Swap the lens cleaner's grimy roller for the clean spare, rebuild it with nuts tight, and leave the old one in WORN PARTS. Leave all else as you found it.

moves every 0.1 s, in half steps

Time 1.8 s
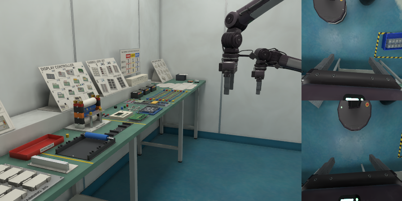C513 R657576632500600500459500409110e745544633 L585555535500600500458500409110e634446493

R502498501 L504498501
R502504501 L504502501
R504516501e496518499 L504514501e496518505
R504532501e496536499 L502530501e499536504
R502544501e496544500 L503544499e496546505
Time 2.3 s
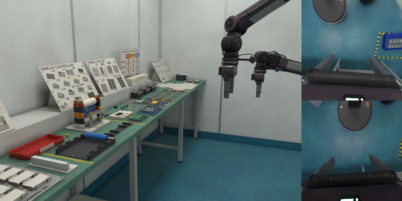C513 R657581632500600500459500409110e745548633 L585561535500600500458500409110e634450494

R502552501e499542502 L502552501e493546506
R504546501e498540499 L504546501e495544507
R504540501e496540499 L504538501e499540504
R504536501e496540500 L504534501e499540504
R504538501e496540500 L504536500e499540504
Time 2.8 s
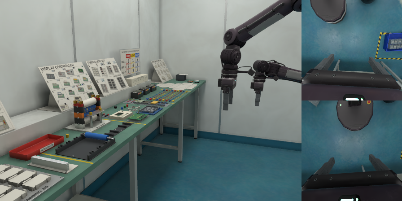C513 R657593632500600500459500409110e745559633 L585573535500600500458500409110e634462494

R502538501e494540500 L502536501e499540504
R502530501e492540499 L502528501e499538502
R502514501e493530497 L502514501e502524501
Re494512498
hold
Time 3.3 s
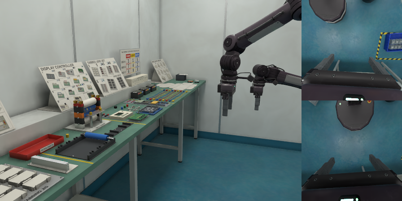C513 R657598632500600500459500409110e745567633 L585578535500600500458500409110e634469493

hold
hold
hold
hold
L503496497
L504494489
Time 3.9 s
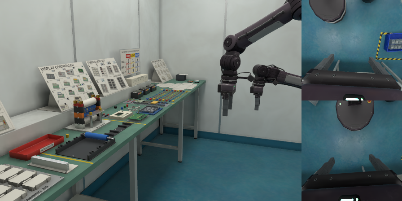C513 R657599632500600500459500409110e745567633 L585578535500600500458500409110e634469493

L504494482
L506494479502502501500
L506492472503502499500
L508492467503504499500
L511492466504504500500
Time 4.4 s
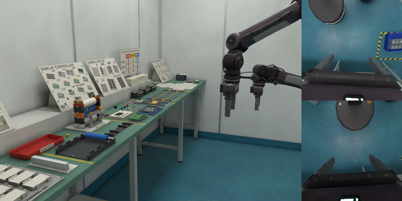C513 R657599632500600500459500409110e745567633 L586577527501600502456502410110e638470488

L516496463505504498500
L520496463505506498500
L524498464508506496500
L530504466510508497500e532532461
L534508472512510496500e534538459
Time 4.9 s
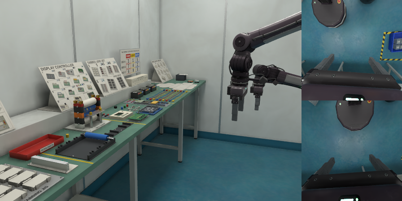C513 R657599632500600500459500409110e745567633 L592577517504599510451511414110e647476477

L537512480515512495500
L542516490517514496500
L548520503521518495500
L551524517523520496500
L555526531527524497500
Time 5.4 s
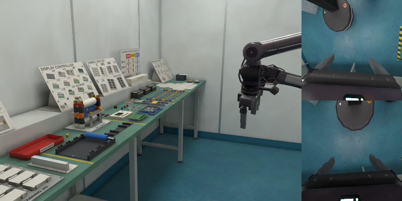C513 R657599632500600500459500409110e745567633 L604583518512595528438529427110e657491467

L556526549531528497500e527570491
L558522569535532498500e524580498
L558518586538536501500e519584507
L560514602539540504500e513588518
L554504618542544507500e503592531
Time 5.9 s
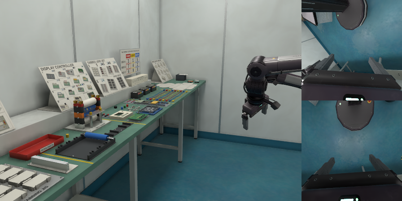C513 R657599632500600500459500409110e745567633 L619589540525581553419548466110e664514468

L545498626543544512500e490588543
L532494619536540513500e478568547
L522492606527534512500e466544545
L515492597522532515500e459530547
L514490593520532516500e456524548
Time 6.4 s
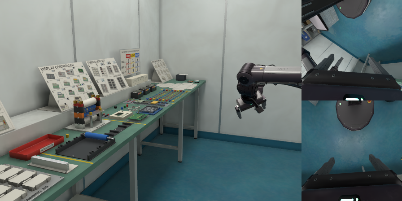C513 R657599632500600500459500409110e745567633 L625588571538568563409540511110e657530480

L517486592517534517500e451516550
L520484589516536519500e448510553
L520482584514536520500e447502555
L519482580513536522500e447494557
L519480573512538524500e446486559
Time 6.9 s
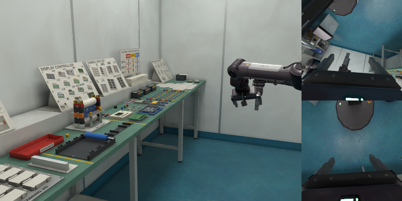C513 R657599632500600500459500409110e745567633 L630584594547567558414519547110e643532494

L520482565509538522500e448480559
L517484558506538524500e448474559
L513486550505538526500e451466556
L510488542505538527500e456460556
L506490534502536529500e459456553
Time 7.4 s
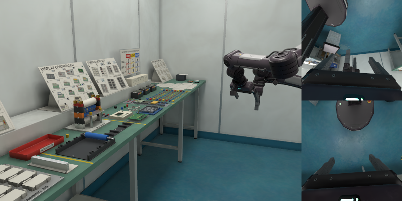C513 R657599632500600500459500409110e745567633 L633580608549576544435498576110e630524509

L501492526498534529500e463454552
L496492518496534528500e466446551
L489492513496532528500e470440546
L483494506494530528500e478446543
L478494502495528526500e480444542
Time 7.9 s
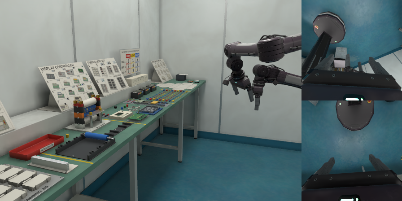C513 R657599632500600500459500409110e745567633 L629578612538589527464488592110e622509522

L473494498493526525500e483440541
L469492493490524526500e489446536
L466490489491522524500e493448531
L464490489492520522500e493448529
L463488486492518522500e496452522
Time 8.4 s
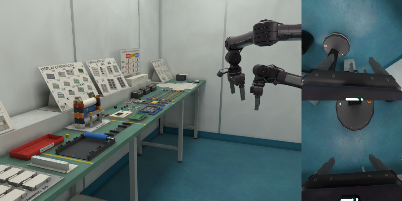C513 R657599632500600500459500409110e745567633 L619576610521597513487490599110e619494530

L464486487490516520500e498456523
L464486487491512518500e501458520
L466484487491512518500e503460520
L471486487492510516500e504468518
L474486488493508512500e503474514
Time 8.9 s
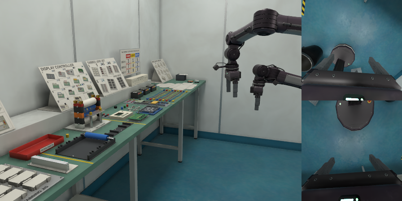C513 R657599632500600500459500409110e745567633 L610573606506600503500497600110e619483535

L478488490495506509500e503480510
L482490491497504507500e503484510
L488492493497504507500
L495494496
hold
